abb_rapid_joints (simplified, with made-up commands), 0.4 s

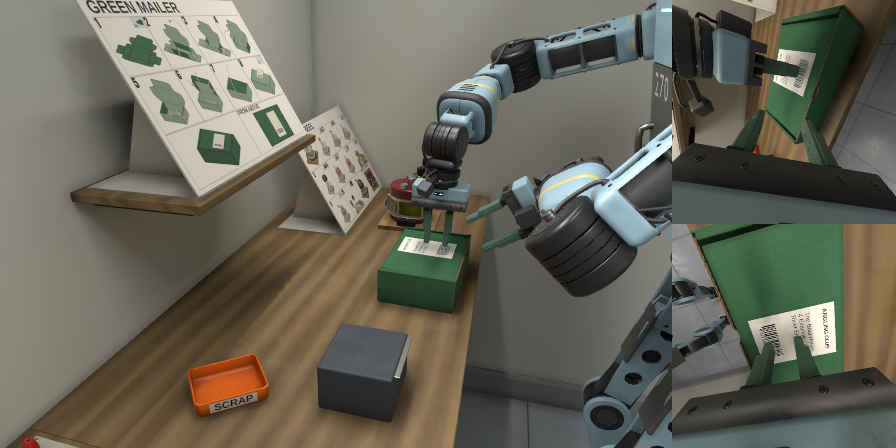R joints 85 15 -108 83 77 -67 -16, 448 -48 844, 3 0 -100, 100 -3 3, 28. L joints 52 18 -98 119 -15 -100 3, 356 16 895, 83 -3 -56, -56 2 -83, 53. Torso joints 514. Base. Camera 325 967 1286, 30 -88 -38, -95 -32 -2
T_ROB_R: MoveAbsJ [85.1,14.6,-107.5,82.5,77.3,-67.4,-15.7], v10, fine, tool0;
T_ROB_R: g_MoveTo 28.3;
T_ROB_L: MoveAbsJ [52.0,18.3,-97.7,118.6,-15.1,-99.7,3.4], v10, fine, tool0;
T_ROB_L: g_MoveTo 53.0;
Set_torso [514.1];
Set_base [0.0,0.0,0.0];

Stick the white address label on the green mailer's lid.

T_ROB_R: MoveAbsJ [83.9,13.4,-109.1,80.1,77.3,-65.3,-16.3], v50, fine, tool0;
T_ROB_L: MoveAbsJ [53.4,25.6,-88.4,127.6,3.8,-100.5,-1.9], v150, fine, tool0;
T_ROB_L: g_MoveTo 59.5;
Set_base [0.1,-0.1,0.0];
